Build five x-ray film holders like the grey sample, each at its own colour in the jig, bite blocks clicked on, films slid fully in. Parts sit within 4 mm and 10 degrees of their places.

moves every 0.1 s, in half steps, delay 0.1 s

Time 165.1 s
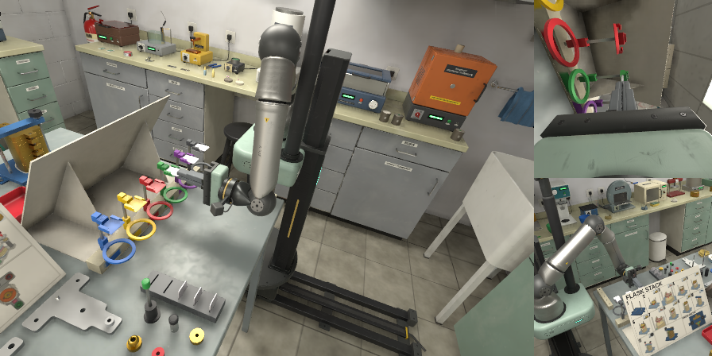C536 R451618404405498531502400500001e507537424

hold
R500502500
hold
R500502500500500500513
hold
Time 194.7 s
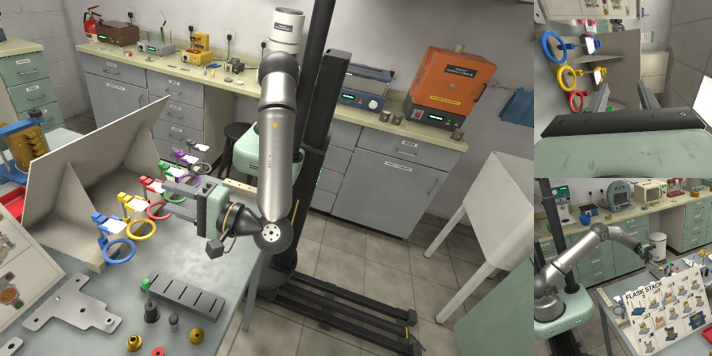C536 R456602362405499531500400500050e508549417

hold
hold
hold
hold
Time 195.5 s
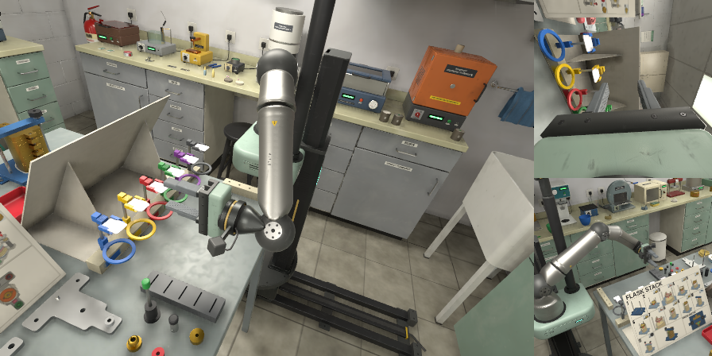C536 R456601363405499532501400500050e507548417

done
